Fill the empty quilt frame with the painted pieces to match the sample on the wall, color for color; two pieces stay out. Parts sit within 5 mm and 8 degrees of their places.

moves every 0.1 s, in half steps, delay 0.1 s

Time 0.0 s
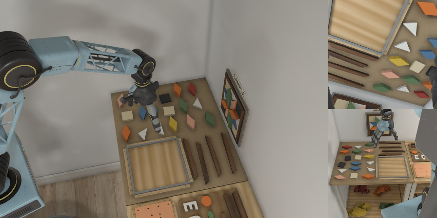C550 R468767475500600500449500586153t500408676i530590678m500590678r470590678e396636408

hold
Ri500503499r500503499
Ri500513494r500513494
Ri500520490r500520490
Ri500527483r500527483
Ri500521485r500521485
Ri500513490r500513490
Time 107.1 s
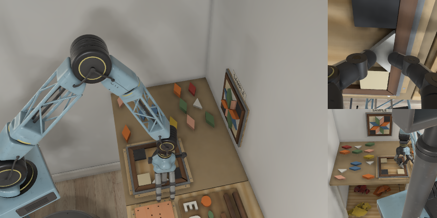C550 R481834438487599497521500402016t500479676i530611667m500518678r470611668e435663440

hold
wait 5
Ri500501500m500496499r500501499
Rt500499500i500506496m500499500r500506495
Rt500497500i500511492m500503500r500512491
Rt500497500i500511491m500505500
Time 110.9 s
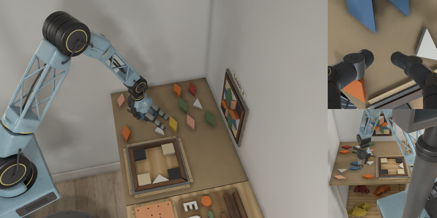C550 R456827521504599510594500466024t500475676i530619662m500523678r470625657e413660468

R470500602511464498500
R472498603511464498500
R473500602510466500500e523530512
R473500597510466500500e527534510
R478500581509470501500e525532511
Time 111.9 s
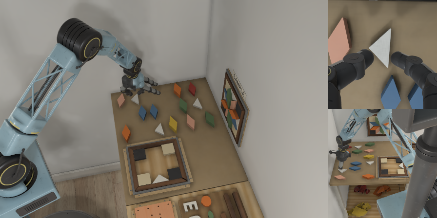C550 R444828563496597523599500517024t500475676i530619662m500523678r470625657e419673476

hold
hold
hold
R500508500
R498516499
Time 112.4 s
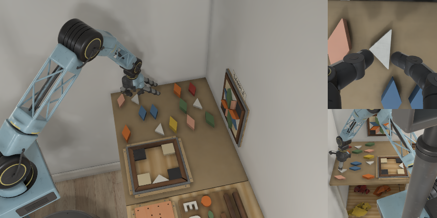C550 R444829563496597524599500517024t500475676i530619662m500523678r470625657e420673476

R497522500500502500500
R497524500
R500524500
R501520498
R501514498
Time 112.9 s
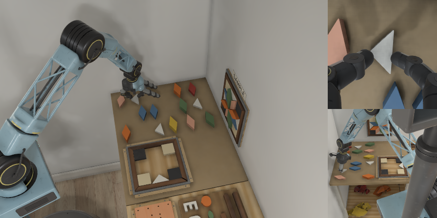C550 R444834563496597524599500516024t500475676i530619662m500523678r470625657e421677479

R500508500
R500504500
R500502500
hold
hold
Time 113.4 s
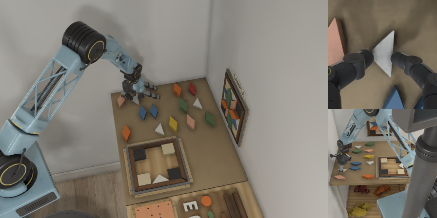C550 R444836563496597524599500516024t500475676i530619662m500523678r470625657e421678480

Rt500503500m500496500
Rt500505500m500494500
Rm500494500
Rt500504500m500494499
R500502500t500499500m500494499
Rt500501499m500498499
Rt500504499i500504497m500495498r500498502
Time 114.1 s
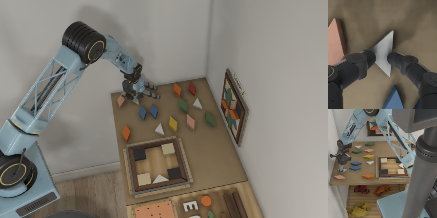C550 R444836563496597524599500516016t500478676i530619662m500517678r470625657e421678480

Rt500504499i500501499m500495498r500496504
Ri500499500r500494505
Ri500497502r500495504
Ri500494504r500496503
Ri500493505r500495503
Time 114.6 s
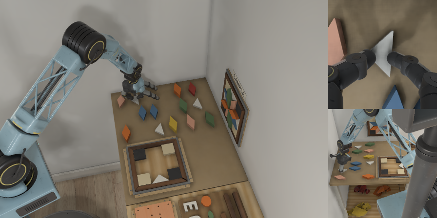C550 R444836563496597524599500516016t500478676i530618662m500517678r470618663e421678480

Rr500495503
R500496500r500495504
R500484500
R501468496
R503454490500496500500
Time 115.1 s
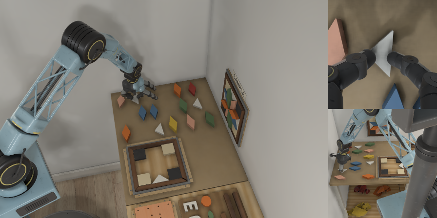C550 R444834563496597524599500516016t500478676i530612667m500517678r470612667e421677479

R508456476500486500500i500499501r500501499
R515474456500472500500
R524490433500460500500
R530498415499452502500r500499500
R534500403500448503500
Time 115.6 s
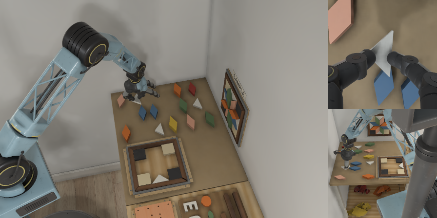C550 R448827552492597522592499538016t500478676i530611668m500517678r470612667e426671468

R534500399500446503500
R534502399499446502500
R533500400499448502500
R534502399499448502500e549512412
R536500397499446502500
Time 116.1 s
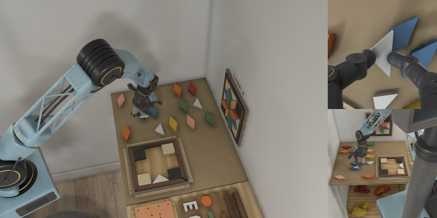C550 R456827526482597516564499577016t500478676i530611668m500517678r470611667e441672446

R535500399499446502500
R532500402499448502500
R532502402499448502500
R533502400499446502500
R533500405499448502500
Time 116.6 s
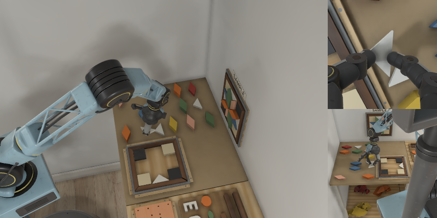C550 R465827499476597505519499598016t500478676i530611668m500517678r470611667e450674425

R529498412497450500500
R523502428497458500500e509506457
R517506450498470499500
R510512470500482500500
R503518490
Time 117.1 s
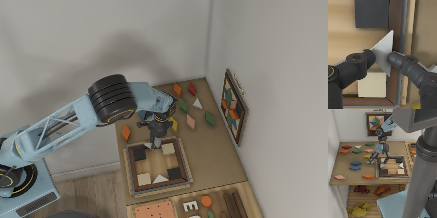C550 R472828480477597496481499598016t500478676i530611668m500517678r470611667e453676411

R501518498
hold
hold
R498498499498500499500
R500500500
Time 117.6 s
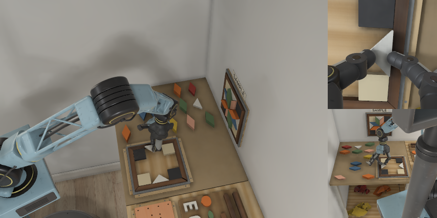C550 R472831479476597496480499598016t500478676i530611668m500517678r470611667e454678411

hold
R501502498
R501506498
R501506498
hold
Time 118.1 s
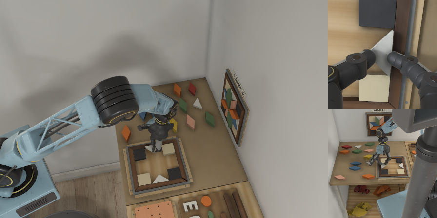C550 R472831479476597495480500598016t500478676i530611668m500517678r470611667e454678412

R501502498
R500504500
R500506500
R500508500
R500508500
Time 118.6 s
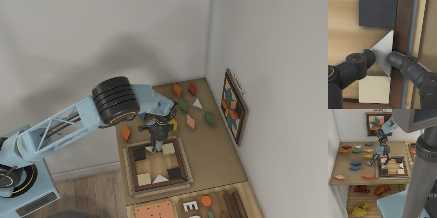C550 R473833478477597495480500598016t500478676i530611668m500517678r470611667e455679412

R500506503
R499504504
R500506503
hold
R500502500
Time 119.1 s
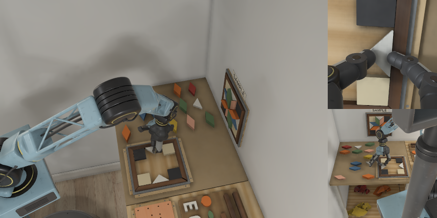C550 R473834479477597495480500598016t500478676i530611668m500517678r470611667e455680413

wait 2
Rt500503499i500501499m500496499r500501500
Rt500501499i500507495m500500499r500506496
Rt500498500i500512491m500504500r500511492
Rt500497500i500512490m500506500r500512491
Rm500506501
Rm500506501
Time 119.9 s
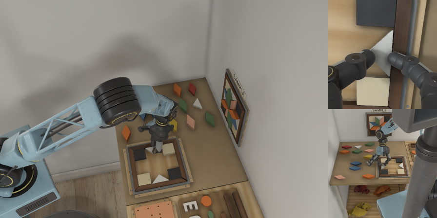C550 R473834479477597495480500598018t500477676i530621660m500518677r470622660e455680413

Rm500506501r500501499
Rm500507501
hold
hold
hold
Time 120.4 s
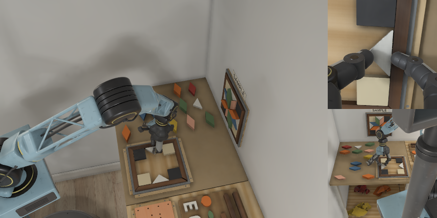C550 R473834479477597495480500598026t500475676i530624657m500524677r470623658e455680413

Rm500503502
R500496500
R500484500
R502472504500498500500m500500501
R507464510501494498500m500497499
R517470525502482497500
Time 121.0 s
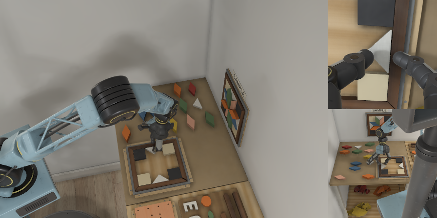C550 R473830480477597495478500598028t500475676i530624657m500526679r470623658e454679412

R531484542502470494500
R544496562503460492500
R554500575504452491500e518538543
R558500580505448489500e518542543
R561500582507448488500
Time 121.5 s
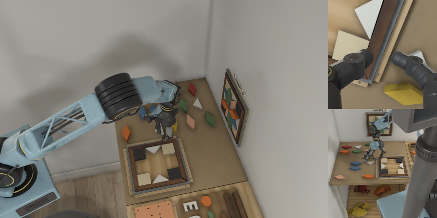C550 R484827494485599492447499585025t500475676i530624657m500523678r470623658e456682419

R561500582508448489500
R561500582510446490500
R563500581512446491500
R561502582512448491500
R561502582513448492500e517558527
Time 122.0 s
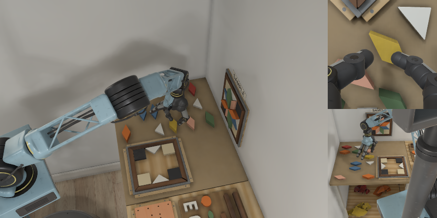C550 R500827516496600495413499550025t500475676i530624657m500523678r470623658e460694429

R563500583515448493500e518564526
R564500582515448493500e516568529
R564500582514448495500e511574535
R560502581514448498500
R559500578514450498500
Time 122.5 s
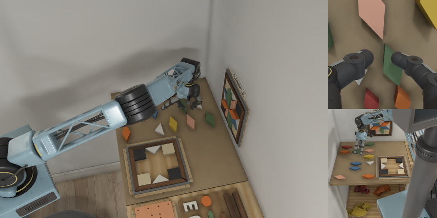C550 R517827538499600506400499504025t500475676i530624657m500523678r470623658e464713438

R550500567514456498500
R538500550510466497500
R525504531506478499500
R512508514504490498500
R505510504
